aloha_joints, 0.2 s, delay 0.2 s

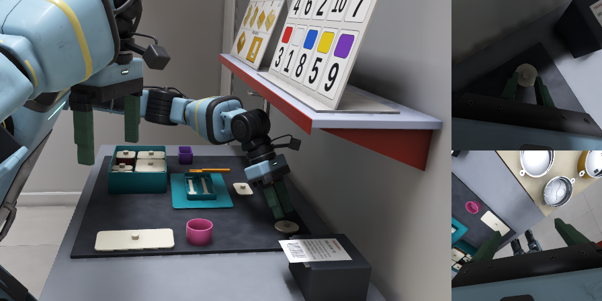R joints 157 73 -86 126 127 -115 89, 311 -332 1140, -1 0 -100, -45 -90 1, 110. L joints 109 3 -80 61 71 -63 12, 666 -73 904, 35 -36 -86, -71 -71 1, 34. Torso joints 391. Base. Camera 375 -954 1330, 16 94 -30, 99 -15 5
[1.895, 0.057, -1.397, 1.058, 1.247, -1.108, 0.217, 0.31, 2.745, 1.269, -1.504, 2.205, 2.211, -2.006, 1.551, 1.00, 0.391, 0.000, 0.000, 0.000]

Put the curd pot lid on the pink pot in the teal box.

[1.870, 0.005, -1.400, 0.958, 1.238, -1.072, 0.168, 0.31, 2.745, 1.269, -1.504, 2.205, 2.211, -2.006, 1.550, 1.00, 0.391, 0.000, 0.000, 0.000]
